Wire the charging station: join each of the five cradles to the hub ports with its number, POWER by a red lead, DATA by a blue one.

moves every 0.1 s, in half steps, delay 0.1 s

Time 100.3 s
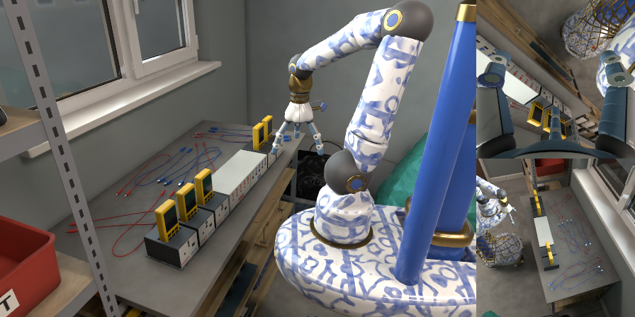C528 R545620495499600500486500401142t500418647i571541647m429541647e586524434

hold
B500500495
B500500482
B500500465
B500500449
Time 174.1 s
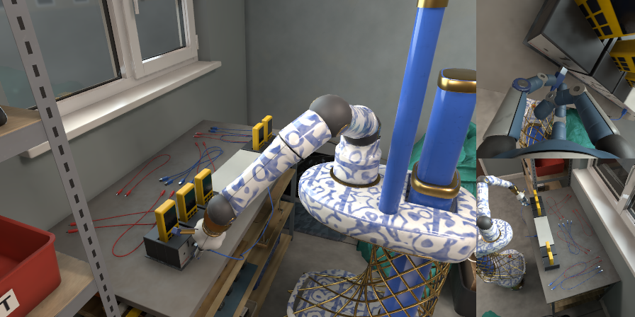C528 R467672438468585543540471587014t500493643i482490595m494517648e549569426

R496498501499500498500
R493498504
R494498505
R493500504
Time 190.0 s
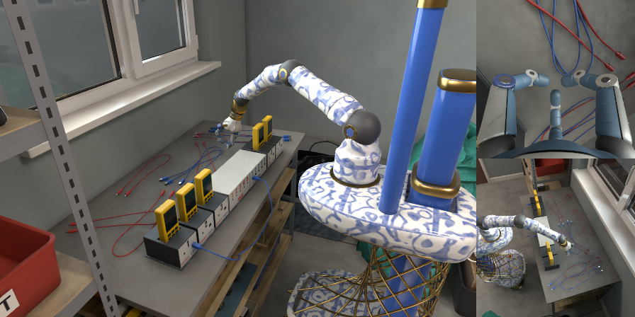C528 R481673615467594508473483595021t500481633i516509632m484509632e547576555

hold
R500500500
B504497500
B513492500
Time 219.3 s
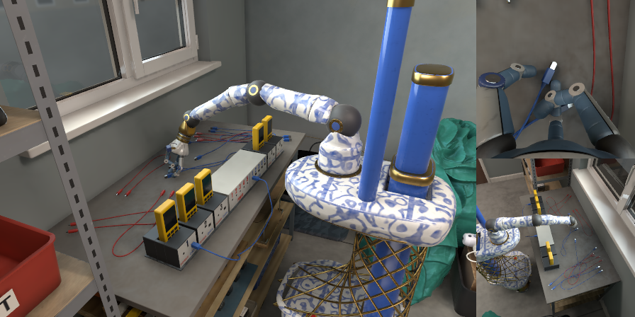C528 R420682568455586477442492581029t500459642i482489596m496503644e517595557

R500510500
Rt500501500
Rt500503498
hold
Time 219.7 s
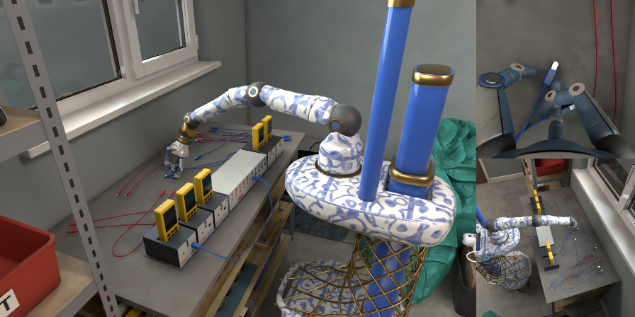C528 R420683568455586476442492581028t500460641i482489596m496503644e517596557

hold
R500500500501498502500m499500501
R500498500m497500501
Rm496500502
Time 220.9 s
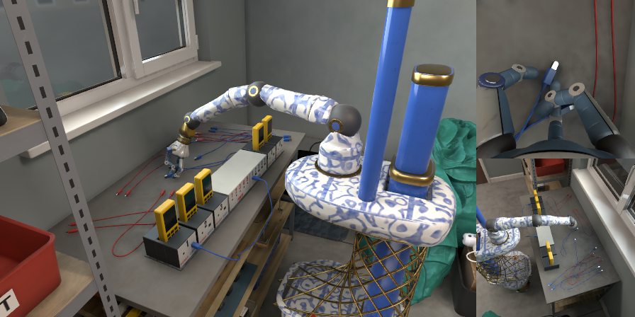C528 R420683568455586477442491581027t500462640i482489596m495502644e517595558

Rm499501501
Rm500500501
Rm502499500
Rm503498499
R499500498
Rm500499499
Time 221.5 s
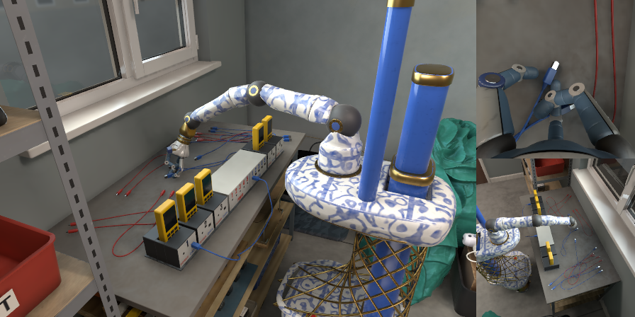C528 R420682568455586477442492581026t500462640i482489596m497502644e517595558

Rt500504500m499500500
Rt500519500
Rt500513504
Rt500514503
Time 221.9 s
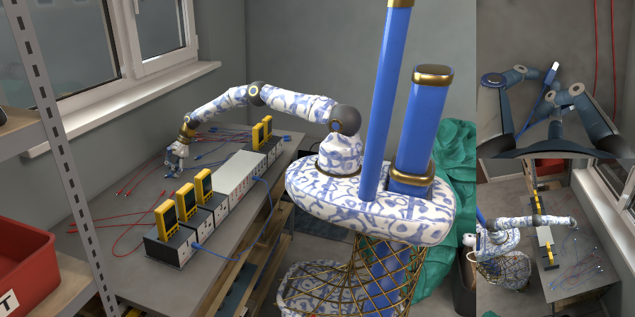C528 R420683568455586477442492581019t500473640i482489596m497502644e517595558

Rt500515501
Rt500518498
Rt500522493
Rt500525487m500492497
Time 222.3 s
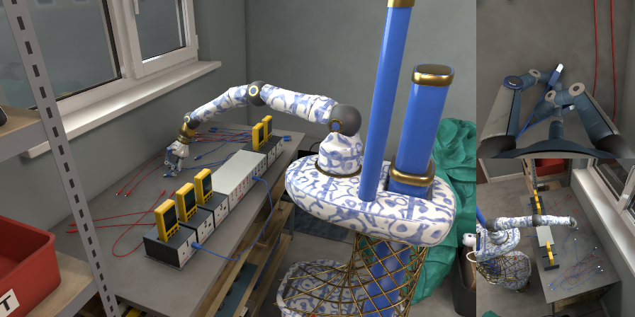C528 R420682568455586477442492581014t500485644i482489596m496508646e517595558

Rt500525486m501485495
Rt500524485m505480491
Rt500522486m509478489
hold
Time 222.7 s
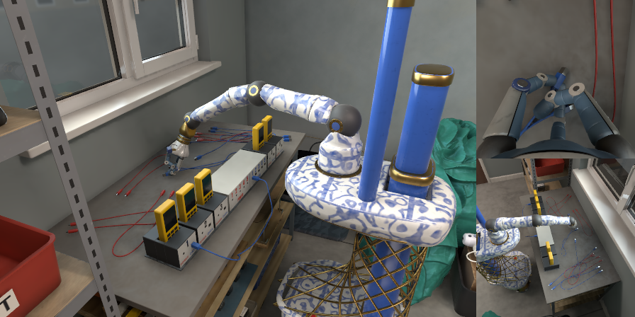C528 R420682568455586477442491581013t500494642i482489596m494515646e517595558

hold
R500480500
R500458500
R500444500
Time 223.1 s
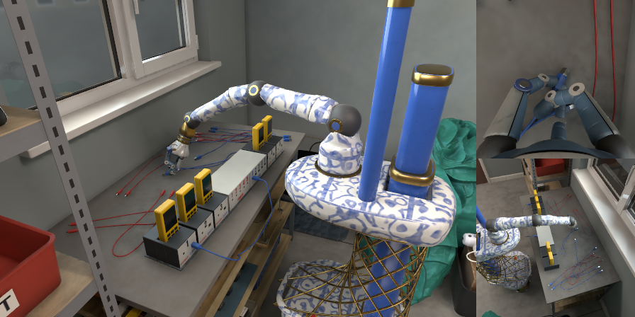C528 R420680568455586477442492581013t500495642i482489596m495516646e518592558

R500444500499500498500
R500454500
R500466500
R500482500
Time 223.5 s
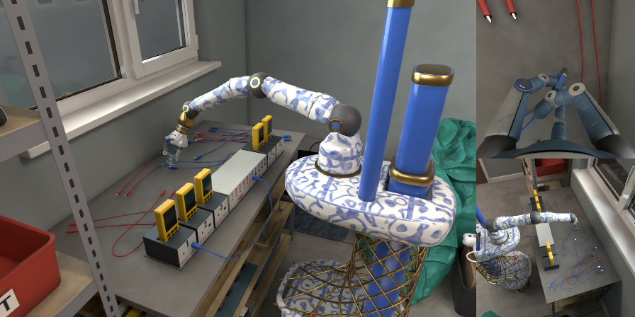C528 R420669568455586476442492581013t500496642i482489596m495516646e519586557

hold
hold
hold
R500498500 B499500500
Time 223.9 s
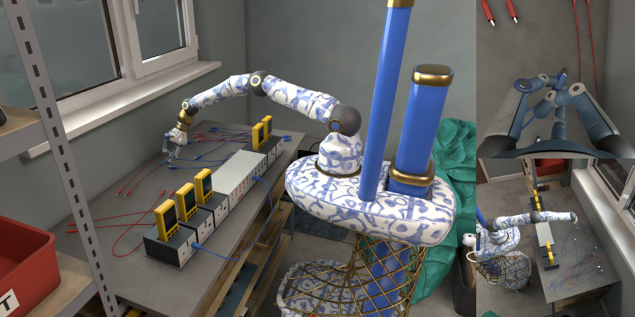C528 R420668568456586476442492581013t500496642i482489596m495516646e519585557

B492500500
B482500500
B478500500
B484500500
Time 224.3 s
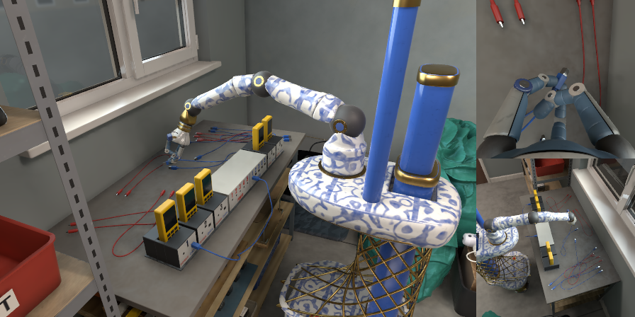C528 R425667565456586476442492581013t500496642i482489596m495516646e524585554

hold
hold
hold
hold
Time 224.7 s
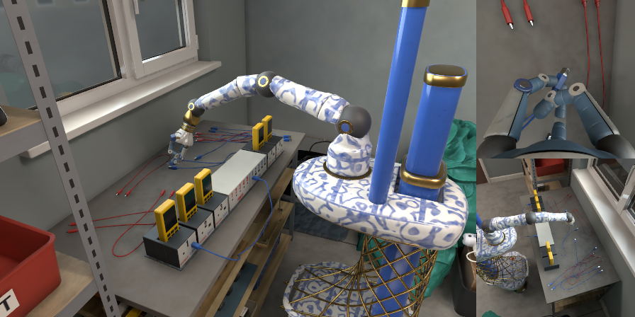C528 R426667564456586476442492581013t500496642i482489596m495516646e526585553

hold
R503498497499500498500
R519490489493506495500
R540480476487510490500
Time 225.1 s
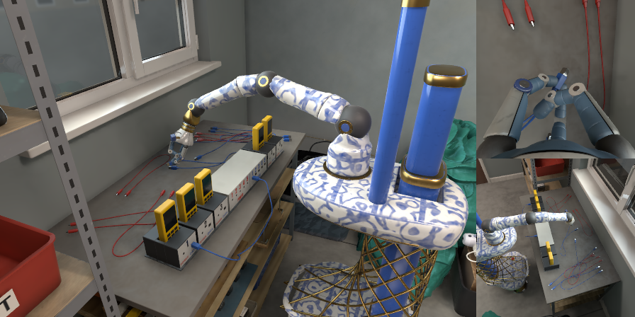C528 R428667563456587475443495582013t500496642i482489596m495516646e527583554

R562468462475514487500
R580460452469518482500
R591456446463520482500
R596456443460522481500
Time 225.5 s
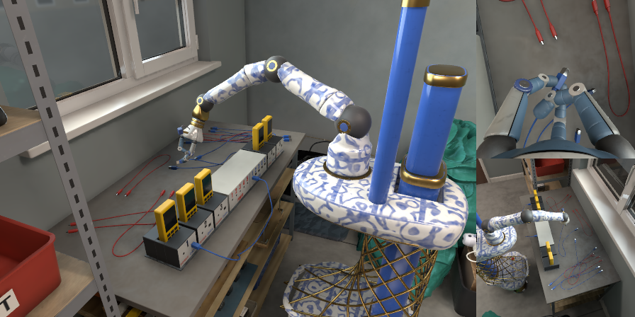C528 R444659553462584463455518588013t500496642i482489596m495516646e537569557

R598458442460520484500
R599464441463518487500
R601472440464516489500
R604478440467514492500
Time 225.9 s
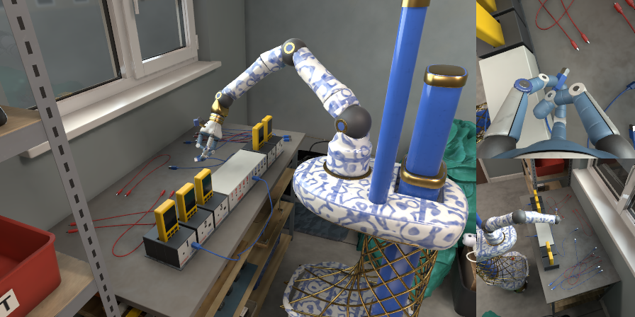C528 R466652540462576447472545585013t500496642i482489596m495517646e553556561

R604484440471512494500e583474523
R605490438474512494500
R606496443475510495500
R608502447473510497500
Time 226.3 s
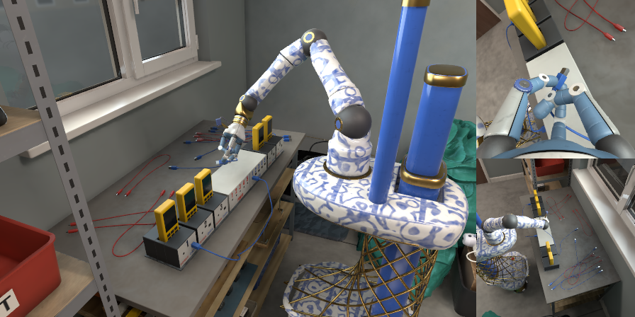C528 R488650527459566437482561577013t500496642i482489596m495517646e572551565

R611510455472512498500
R613520463470514499500
R612536483466518500500
R605550505462524501500
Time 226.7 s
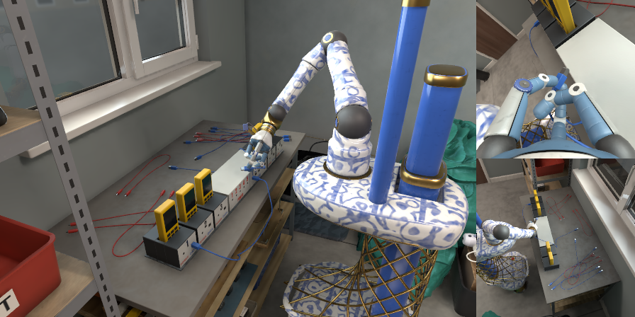C528 R512654519451552430491577563013t500496642i482489596m495517646e593559573

R587552531459534504500e630612538
R567548550458542507500e632616518
R545544562462542511500
R528542563469540510500
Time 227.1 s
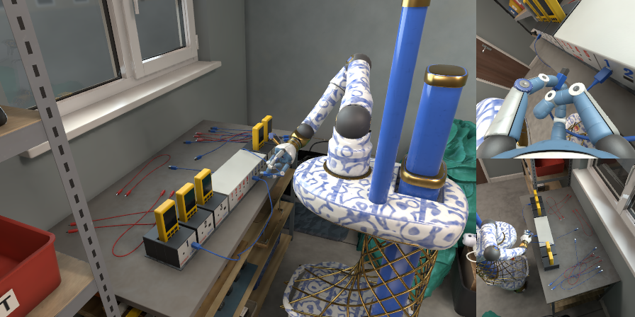C528 R527664528429527435500592539013t500496642i482489596m495517646e620583578

R516540552477534510500
R508534540484524506500
R492524528491514502500
R479514518
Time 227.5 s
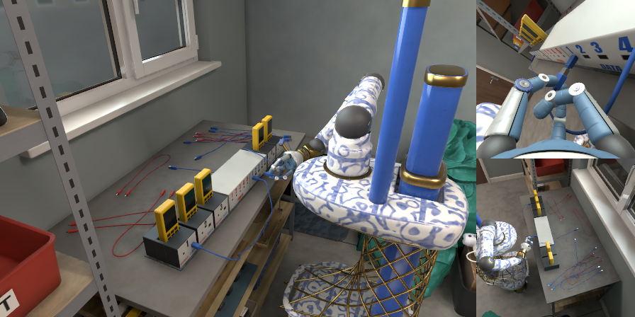C528 R528671538416515447501597526013t500496642i482489596m495517646e630597576

R478506511
R484500506
R493498504
hold
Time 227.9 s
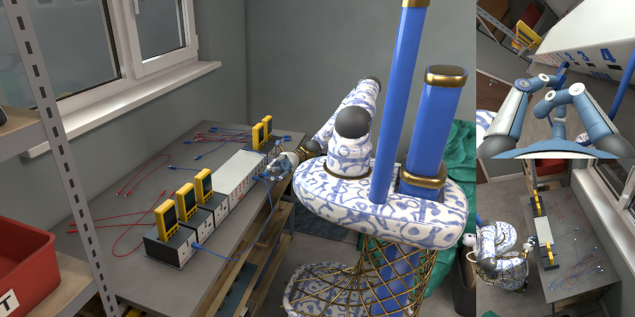C528 R524671540416515448501597526013t500496642i482489596m495517646e627599577

hold
hold
R497508505502500499500
R495516510502500496500
R492512509
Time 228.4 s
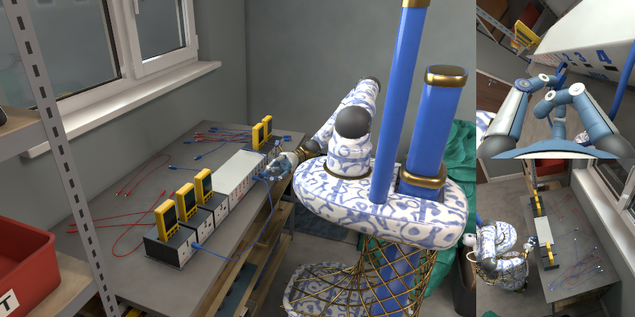C528 R524673541416517448503596527013t500496642i482489596m495517646e626599578

R491504505
R493500504
R493500504
hold
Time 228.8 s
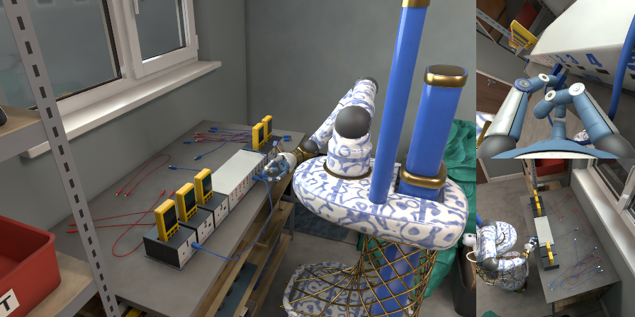C528 R522674542416517448503596527013t500496642i482489596m495517646e625600579

hold
hold
R497500500502500499500
R494500502503498497500
R493498504
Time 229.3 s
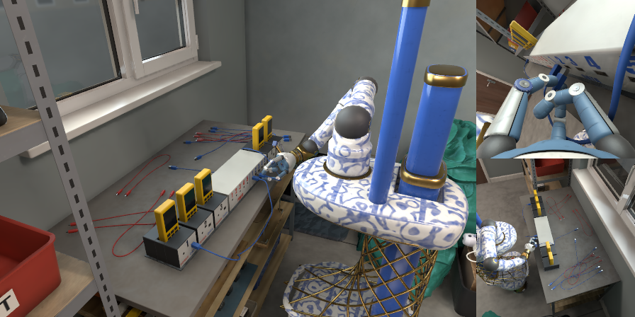C528 R522674542417518448504596527013t500496642i482489596m495517646e624599579

R493498504
R493500504
R493500504
hold
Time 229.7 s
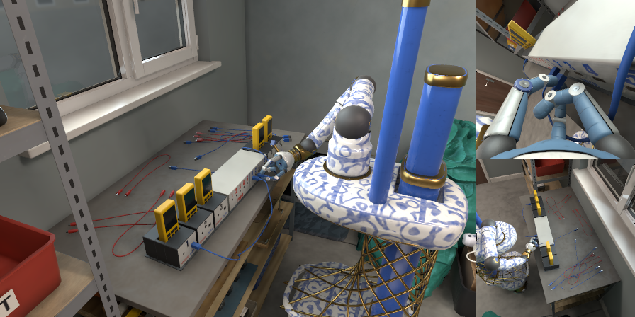C528 R520674543417519447504596528013t500496642i482489596m495517646e623599580

hold
hold
hold
R496500501501500502500
R493500501505500503500
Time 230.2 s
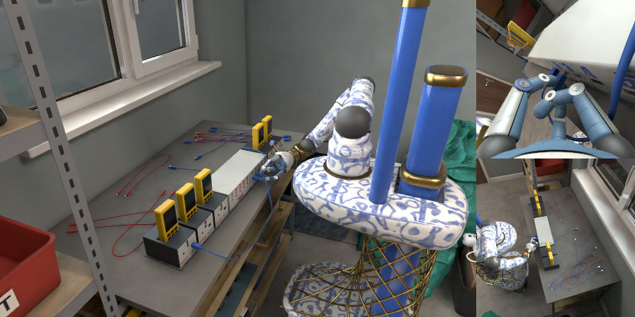C528 R520674543417519447504596528013t500496642i482489596m495517646e623599580

R491502502507500505500
R490502503507498505500
R488502505505498503500
R488502505505500503500
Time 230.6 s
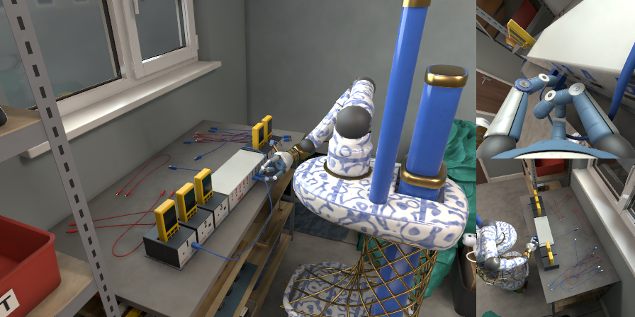C528 R519674543417519447501595532013t500496642i482489596m494517646e622600580

R488502505
R488502505503500503500
hold
hold
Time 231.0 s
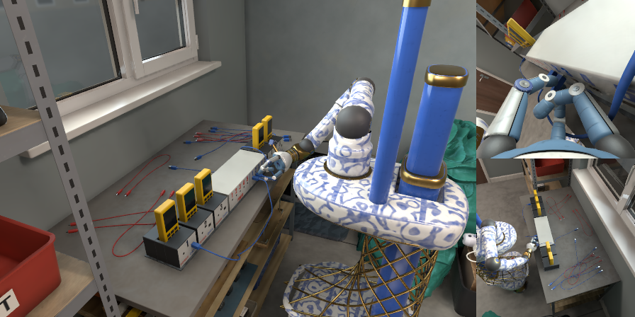C528 R518674544417518447499594534013t500496642i482489596m493516646e622601580

hold
R491500502497500503500
R490500503492500507500
R490500503495500507500
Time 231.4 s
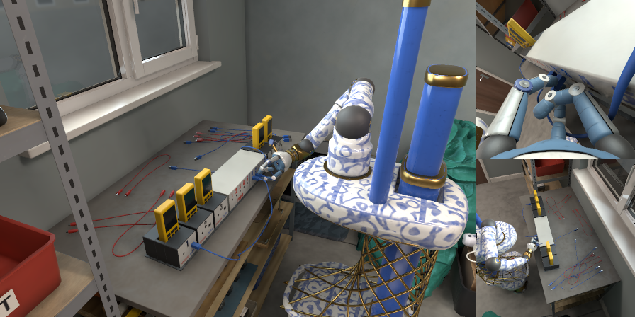C528 R518674544417516447498594533013t500496642i482489596m493516646e622603580

R490502503
hold
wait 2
R487500503
hold
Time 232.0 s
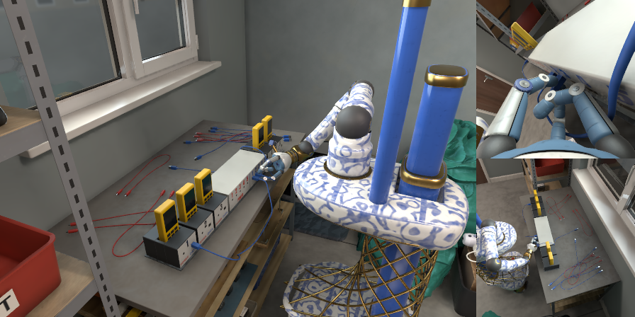C528 R518674544417514447495595531013t500496642i482489596m492516646e622604580

hold
hold
R494500500490502495500
R500498497481504487500
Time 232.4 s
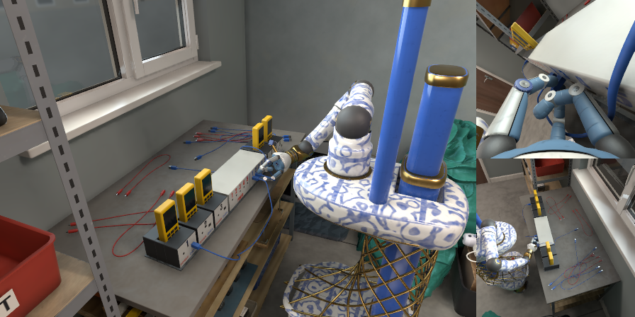C528 R518674544417514447497596529013t500496642i482489596m492516646e622603580

R502498499
R500498497495500497500
hold
hold
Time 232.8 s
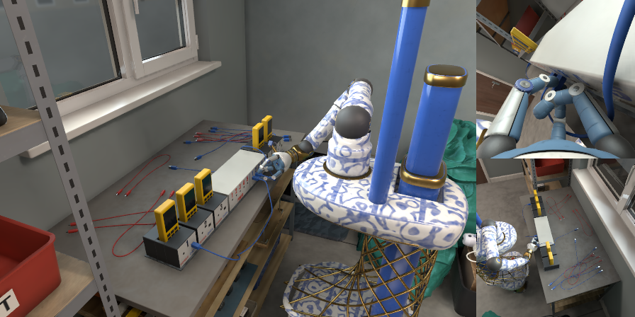C528 R518673544417514447502597523013t500497642i482489596m493517646e621602581

R500500500t500489502m500495498
Rt500488500m493504500
Rt500487502m489501500
Rt500487500m485496500
Rt500487500m484491500
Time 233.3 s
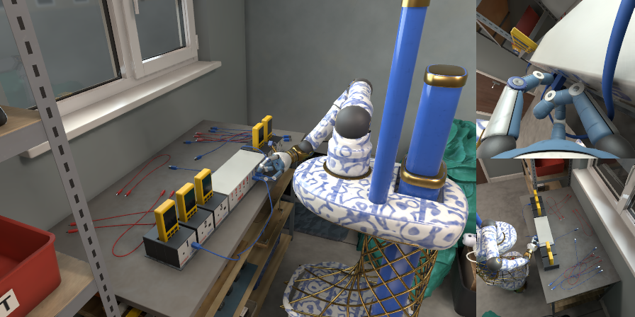C528 R518673544417514447502597523024t500485643i482489596m486519646e621602581

Rt500485501m488489501
Rt500483501m497489502
Rt500485501m508495502
Rt500491499m509502500
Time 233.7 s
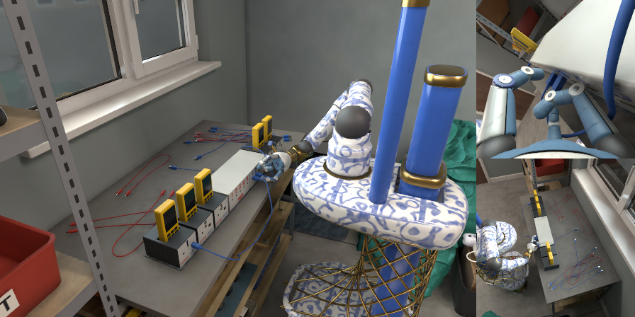C528 R518673544417514447502597523038t500466644i482489596m475507647e621602581

Rt500498499m508504499
Rt500501499m513508496
Rm515509494
R503500503t500501499m516508493
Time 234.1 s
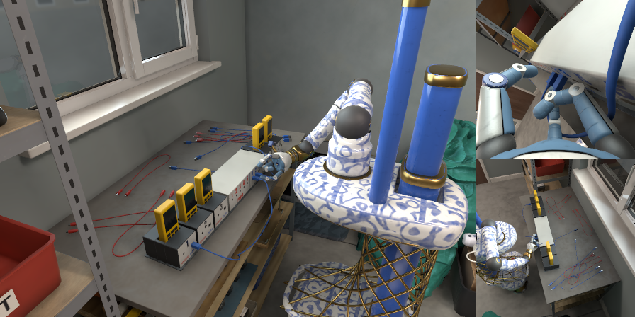C528 R518673543417514446502597523039t500461643i482489596m480510648e621602581

R513498510m518506492
R530494519m519505492
R550488528m519502493
R567482532m513492495
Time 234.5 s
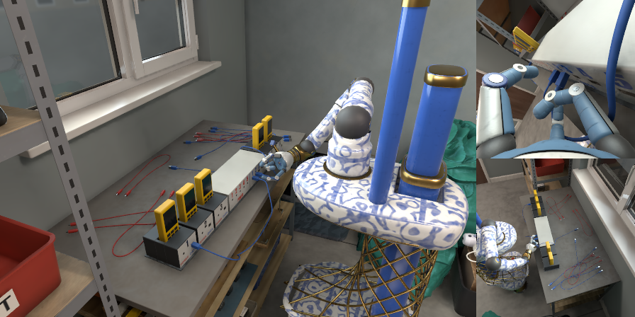C528 R522672545417514447502597522037t500462642i482489596m494518643e624598579

R583478542m495492503
R590468549t500501500m486494506e541448470
R580446544m485498506e532432467
R563426536m489500504e523422465
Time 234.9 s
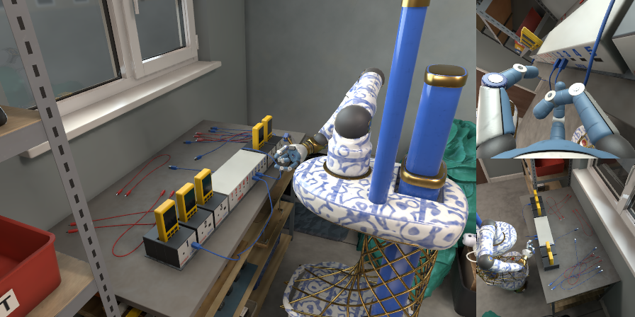C528 R540666555416514447502597523032t500462642i482489596m492509644e632585573

R542426524
R526438515
R511464506
R501488502m499500500
